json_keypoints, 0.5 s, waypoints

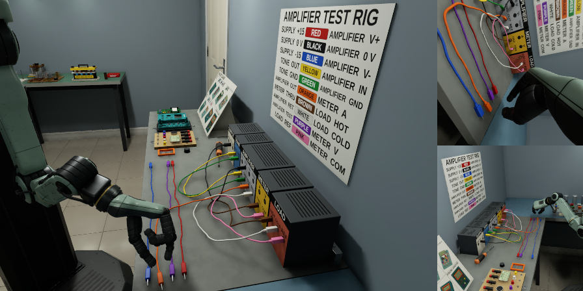R 612 -15 73, 54 -31 -78, 61 79 10, 7, tips 19 38 149, 21 75 150, 8 53 90, -14 48 80. Base. Camera 944 -334 576, -44 78 -44, 87 49 1
{"arm": {"points": [547.4, 23.0, 167.3, 603.8, -25.2, 72.0, 620.3, -4.0, 74.8], "thumb": [19.5, 37.5, 148.6], "index": [20.8, 74.8, 150.0], "middle": [8.1, 52.5, 89.8], "ring": [-13.5, 48.5, 79.8]}, "base": [0.0, 0.0, 0.000]}

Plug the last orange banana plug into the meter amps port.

{"arm": {"points": [545.9, 22.9, 154.3, 599.3, -28.6, 59.1, 616.9, -8.4, 61.9], "thumb": [19.6, 37.1, 148.7], "index": [20.6, 74.6, 149.7], "middle": [8.1, 52.6, 89.9], "ring": [-13.5, 48.0, 79.5]}, "base": [0.1, 0.0, 0.000]}
